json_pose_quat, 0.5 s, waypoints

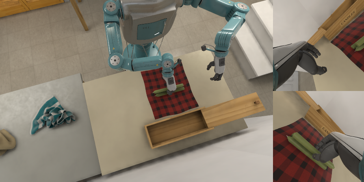R 593 -12 891, 0 0 -100, 100 1 0, 15, tips 15 31 124, 20 60 125, 4 61 125. L 590 237 974, 0 0 -100, -100 0 0, 49, tips 15 -15 124, 21 -79 125, 4 -79 125. Base. Camera 802 -281 1812, -26 7 -96, 27 96 0
{"right": {"position": [0.593, -0.012, 0.891], "rotation": [0.000, 0.705, 0.709, -0.003], "gripper": 0.015, "thumb": [0.015, 0.031, 0.124], "index": [0.020, 0.060, 0.125], "middle": [0.004, 0.061, 0.125]}, "left": {"position": [0.590, 0.237, 0.974], "rotation": [0.001, 0.705, -0.709, -0.001], "gripper": 0.049, "thumb": [0.015, -0.015, 0.124], "index": [0.021, -0.079, 0.125], "middle": [0.004, -0.079, 0.125]}, "base": [0.000, 0.000, 0.000]}

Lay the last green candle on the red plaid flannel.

{"right": {"position": [0.600, 0.001, 0.878], "rotation": [0.001, 0.705, 0.709, 0.000], "thumb": [0.015, 0.029, 0.124], "index": [0.020, 0.061, 0.125], "middle": [0.004, 0.062, 0.125]}, "left": {"position": [0.590, 0.237, 0.975], "middle": [0.004, -0.079, 0.126]}}
